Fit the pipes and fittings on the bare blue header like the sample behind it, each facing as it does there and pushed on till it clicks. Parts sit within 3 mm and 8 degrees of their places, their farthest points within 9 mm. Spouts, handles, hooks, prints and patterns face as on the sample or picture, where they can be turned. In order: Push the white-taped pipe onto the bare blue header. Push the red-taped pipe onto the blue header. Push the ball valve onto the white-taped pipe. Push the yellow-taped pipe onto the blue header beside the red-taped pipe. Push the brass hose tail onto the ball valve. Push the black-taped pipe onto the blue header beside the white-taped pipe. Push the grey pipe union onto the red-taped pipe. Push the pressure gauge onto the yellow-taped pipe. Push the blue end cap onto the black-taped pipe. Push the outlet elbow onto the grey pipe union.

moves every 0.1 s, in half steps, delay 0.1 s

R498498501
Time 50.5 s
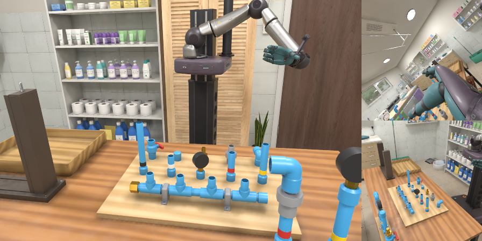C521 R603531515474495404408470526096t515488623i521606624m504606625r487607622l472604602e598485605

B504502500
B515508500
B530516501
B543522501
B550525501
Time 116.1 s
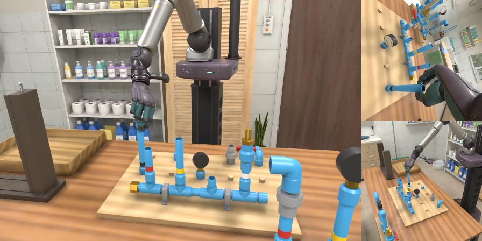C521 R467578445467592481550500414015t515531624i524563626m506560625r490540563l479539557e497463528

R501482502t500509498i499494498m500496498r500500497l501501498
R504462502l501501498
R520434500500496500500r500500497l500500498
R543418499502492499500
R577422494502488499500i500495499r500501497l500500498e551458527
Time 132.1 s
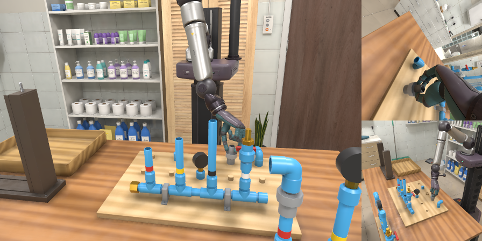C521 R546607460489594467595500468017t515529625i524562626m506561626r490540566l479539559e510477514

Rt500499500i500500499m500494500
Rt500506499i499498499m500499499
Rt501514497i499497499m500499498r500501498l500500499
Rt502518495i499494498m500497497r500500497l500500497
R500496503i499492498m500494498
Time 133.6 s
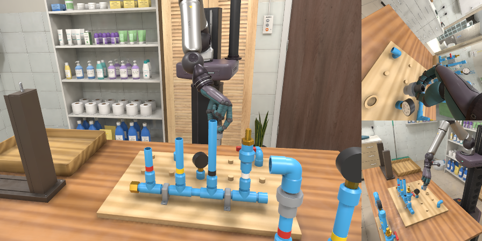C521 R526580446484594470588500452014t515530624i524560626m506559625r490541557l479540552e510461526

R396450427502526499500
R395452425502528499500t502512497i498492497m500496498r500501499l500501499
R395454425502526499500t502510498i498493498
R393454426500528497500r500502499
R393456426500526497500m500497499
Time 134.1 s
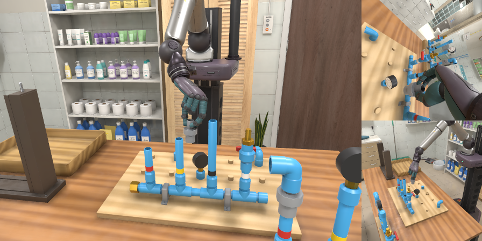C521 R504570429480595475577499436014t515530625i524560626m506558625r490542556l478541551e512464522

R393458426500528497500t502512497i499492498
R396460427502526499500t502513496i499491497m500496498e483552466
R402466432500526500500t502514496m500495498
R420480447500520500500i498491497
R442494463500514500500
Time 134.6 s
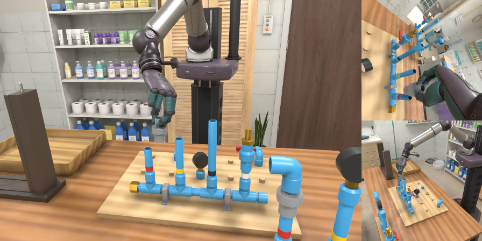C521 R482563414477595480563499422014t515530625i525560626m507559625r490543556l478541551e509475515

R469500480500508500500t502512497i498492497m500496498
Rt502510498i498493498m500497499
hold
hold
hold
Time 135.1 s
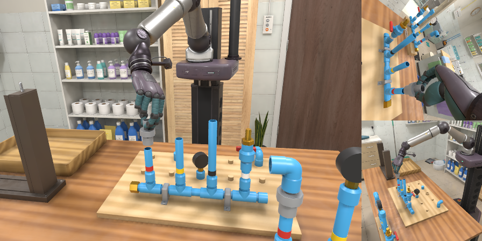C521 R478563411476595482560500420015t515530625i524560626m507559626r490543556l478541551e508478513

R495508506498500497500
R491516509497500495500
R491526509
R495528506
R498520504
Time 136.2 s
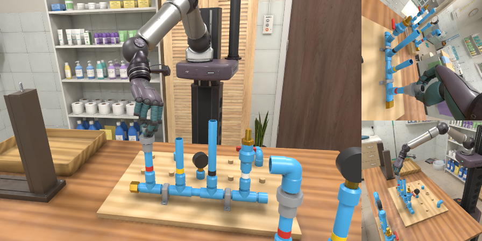C521 R477569412478596480560497420014t515530625i524560626m507559626r490543556l478541551e505481513

R500532503i498489496
R500534503
R499536506t503518494i498489496m500494498
R498536504t504520493i498488495m500493497
R496534505t503523492i498489496m500491496
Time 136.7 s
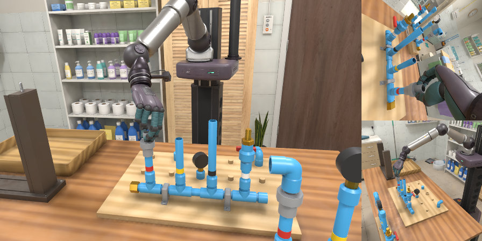C521 R478573412478595479560496420013t514530625i523559625m506558625r490543556l478541551e505483512

Rt504525491m500491495
hold
hold
R496510505t503522493i499490497m499492497
R496492505t503520494i499491498m499493497
R496488505t503518495i499492498
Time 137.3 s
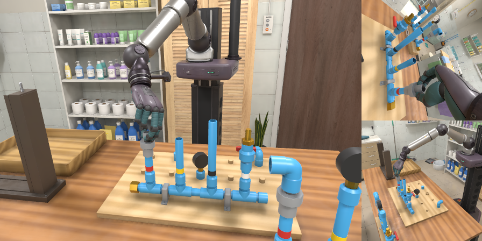C521 R477572412479596480560496420013t514530624i524560625m506558625r490543556l478541551e505483512

R499488506t502517495m500494497
Rt502516495
Rt501515495
Rt501515496
Rt501511497i499493498m500495498
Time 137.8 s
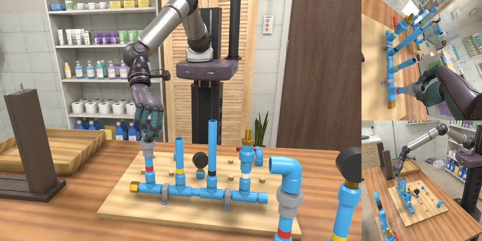C521 R477572412478596480560497420014t514530624i524560626m506559625r490543556l478541551e505482512

R500492503t500504499i500498499m500498499
R500492503t500499500i500501500m500501500
R500480503t500497500i499503500m500503500
R505468507t500495500i499505500m500505500
R528464522496506498500t500484499i499517499m500519499r500498504l500500503e514454522
R557468542492512496500t500488500i500515500m500516500r500499503l500499503e522426541
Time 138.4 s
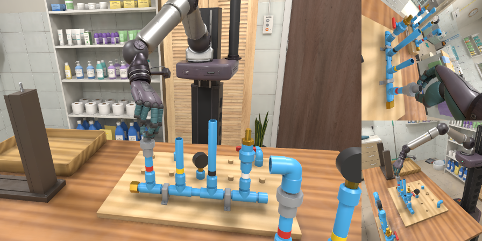C521 R478568412478596480560497420023t515526625i524565626m506563625r490543556l478541551e507478514

R586486562487520492500i500510500r500498507l501498506
R600506571485522493500i500502500r500499504l500499504
R592522567488520494500r500500504l500500503
R574526555492516496500r500500502l500500502
R557526545494514495500r500500502e479480522
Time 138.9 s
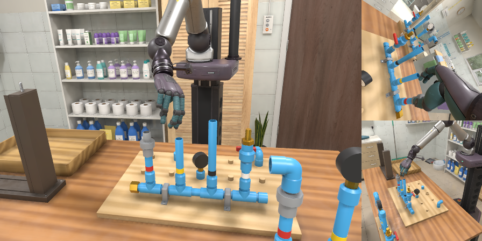C521 R496567424479594474549487414047t514515625i524578626m506578625r490541563l478540557e507463525

R555526542494512495500r500500502e517486507
R559538544494512495500r500500502l501500501e577494487
R567550546492512496500r500499501
R563566543490514497500r500499501
R552586539490514497500
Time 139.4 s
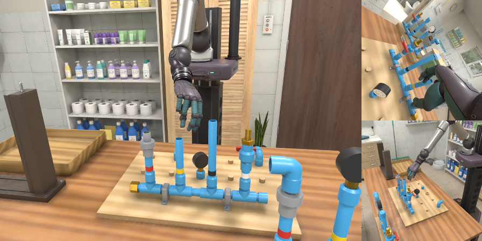C521 R509576433481594471540481410047t514515625i524578626m506578625r490541566l479540559e521462523

R537596530492512499500l500499501
R521588519
R510564510
R502532503
R500512503
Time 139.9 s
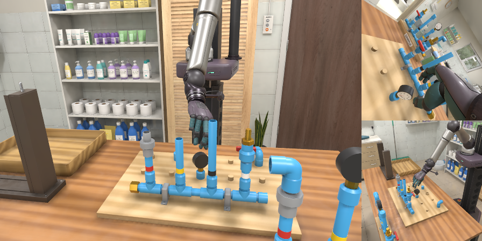C521 R516593438479593469534477409047t514515625i524578626m506578625r490540566l479539560e533474515

hold
hold
R501514502t501503500i500497500m500498500
R501530502t501506500i500494500m500495500
R501542502500498500500
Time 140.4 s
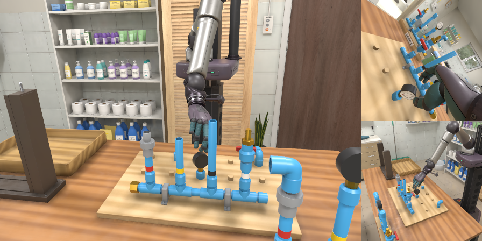C521 R516596437479593469534477409042t515518625i524575626m506576625r490540566l479539560e534476514

R500542503t500505500i500494500m500495500
R500536503t500505500i500494500m500495500
R500528503i500494500m500495500
R498516501t500505500i500494500m500495500
Rt500505500i500494500m500495500
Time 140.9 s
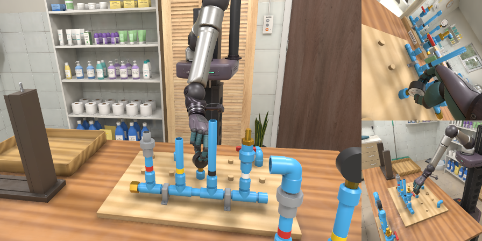C521 R516604437480593469535477409027t515525625i524566626m506568625r490540566l479539560e534482510

R498500501t500505500i500494500m500495500
Rt500505500i500494500m500495500
Rt500500499i500499500m500495500
Rt500505499i500497499m500499499
Rt501510497i499495498m500498498r500500498l500501498
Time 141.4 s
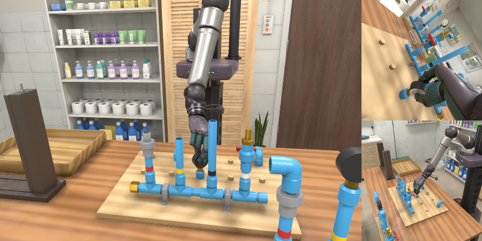C521 R516604437480593468535477409020t515527625i524561626m506563626r490540566l479539560e534482510

Rt501516496i499493497m500496497r500500497l501500497
Rm500494498r500500497l501500497
R500496503i499492497r500500497l501501497
R500482503i499492498r500500497l501500497
R498462501r500500497l500500498
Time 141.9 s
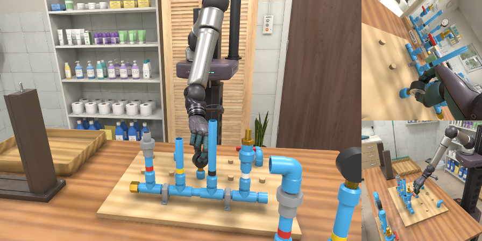C521 R516604437480593469535477409018t515529624i524560625m506563625r490540562l479540555e534482510

R495430493500506500500t502514496i498493498r500500497l500500498e501450529
R488404484502512499500e501434539
R482388468502518499500r500501497l500501498
R477386457502524499500
R472388451502528499500
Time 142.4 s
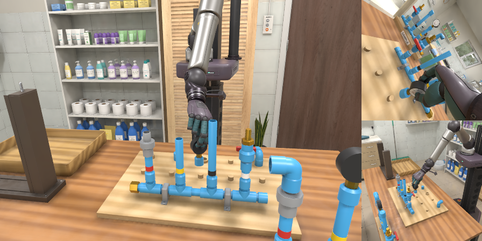C521 R513585433477593471527477406018t515529624i523561626m506563625r491541558l479540553e534469518

R470390448503532500500r499501499l500501499
R469390443503532500500
R468392442503534500500
R467394440502534499500r500501499l500501499
R466398438502536499500
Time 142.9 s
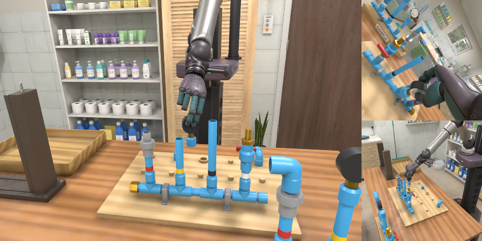C521 R506563420471594480503480402018t515529624i523561626m506563625r490542557l478541551e536463524

R465406437501538502500
R465422437501536502500
R476460453501528502500
R482494471
R492512489500508500500
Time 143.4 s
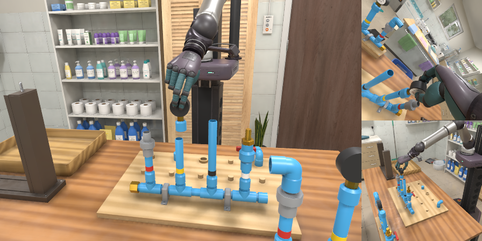C521 R500550409467594488481481404018t515529624i523561626m506563625r490542556l478542551e540468520

R496508498
hold
hold
hold
R497508502
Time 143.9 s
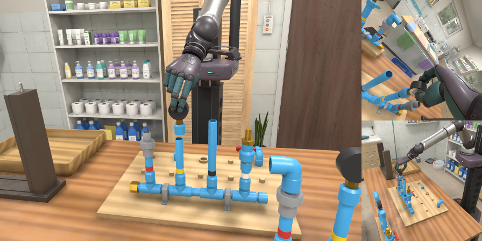C521 R500551408467594488479481404018t515529624i523561626m506563625r490542556l478542551e540469519

R495518503500500503500
R495526503
R498528504
R500518503
hold
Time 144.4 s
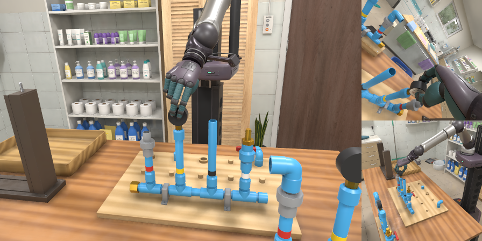C521 R499556408466593488480481404018t515529624i523561626m506563625r490542556l478542551e542472518

hold
hold
R498508504t502517495i499491497m500493497r500501500
R498520504t503527490i498486495m499489495l500499501
R498530504t504532487i497483494m499486494
R500532503t504533487m499486494
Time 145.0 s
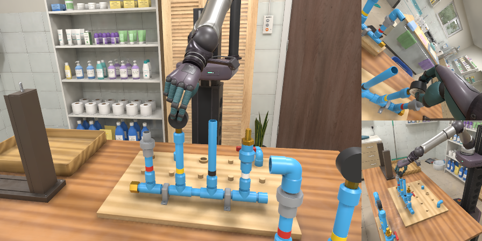C521 R499558408466593488480481404017t515529624i524561626m506562625r490543556l478542551e542474517

R500532503i497483493l501500499
R501538504t504532487i498482493
R498538504
hold
hold
